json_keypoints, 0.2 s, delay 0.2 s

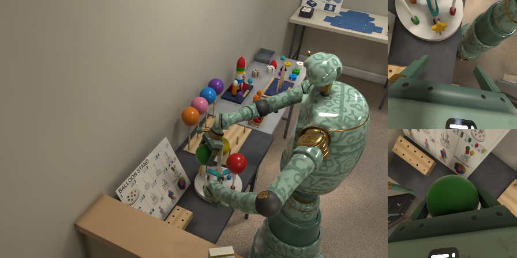R 506 138 245, 29 23 -93, 64 -77 1, 98. L 363 305 142, -9 -48 -87, -98 18 0, 110. Base. Camera 161 1460 1497, 23 -75 -62, -95 -32 4
{"right": {"points": [470.8, 109.8, 356.3, 467.5, 182.9, 244.4, 543.5, 92.5, 245.4]}, "left": {"points": [374.4, 362.8, 246.6, 299.3, 316.8, 142.4, 427.0, 292.9, 141.9]}, "base": [0.0, 0.0, 0.000]}

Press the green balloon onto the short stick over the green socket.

{"right": {"points": [458.6, 119.1, 343.6, 457.1, 188.0, 232.0, 527.2, 108.7, 232.3]}, "left": {"points": [374.3, 362.4, 246.8, 299.2, 316.4, 142.6, 426.9, 292.5, 142.1]}, "base": [-0.1, 0.1, 0.000]}
